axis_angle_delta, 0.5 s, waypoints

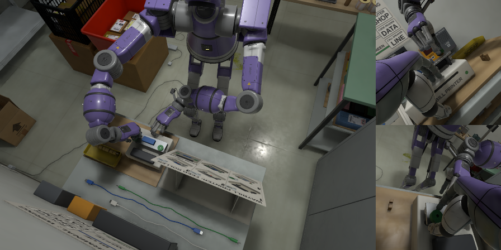R 526 -242 110, 0 0 -100, -79 62 0, 18, tips 15 24 124, 15 70 125, 7 43 74, -10 40 66. L 447 -152 52, 45 -26 -85, -73 43 -52, 60, tips 15 -10 124, 24 -85 125, 6 -85 125, -10 -40 66. Base. Camera 887 152 1086, -43 -15 -89, -22 97 -6

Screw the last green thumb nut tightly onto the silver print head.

right position: 0.0 0.0 0.0; rotation: -0.05 0.10 -0.99 4.8; gripper: 1.0; thumb: 0.0 0.3 0.0; index: 0.0 -0.6 0.0; middle: 0.0 0.0 0.0; ring: 0.0 0.0 0.0
left position: 0.0 0.0 0.0; gripper: 6.0; thumb: 0.0 0.0 0.0; index: 0.0 0.0 0.0; middle: 0.0 0.0 0.0; ring: 0.0 0.0 0.0
base: 0.0 0.0 0.0
